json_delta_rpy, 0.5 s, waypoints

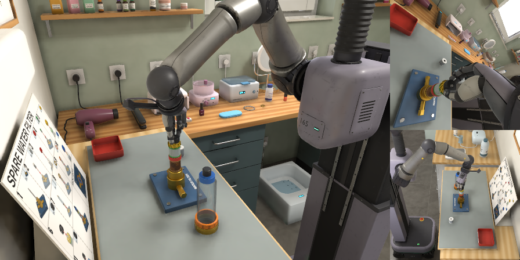R 464 -126 186, 0 0 -100, -54 -84 0, 23, tips 13 21 104, 19 56 105, 5 57 105, -8 34 54. Base. Camera 652 501 533, -33 -83 -45, -93 37 -1

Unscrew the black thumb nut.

{"arm": {"position": {"x": 0.0, "y": -0.5, "z": 0.1}, "rotation": {"roll": 0.1, "pitch": -0.1, "yaw": 63.1}, "grip": 0.08, "thumb": {"thumb_x": 0.6, "thumb_y": 20.8, "thumb_z": -6.3}, "index": {"index_x": -0.9, "index_y": -9.5, "index_z": -2.1}, "middle": {"middle_x": -0.4, "middle_y": -9.7, "middle_z": -3.6}, "ring": {"ring_x": 0.0, "ring_y": 0.0, "ring_z": -3.3}}, "base": {"forward": 0.5, "left": 0.4, "turn_left": 0.0}}
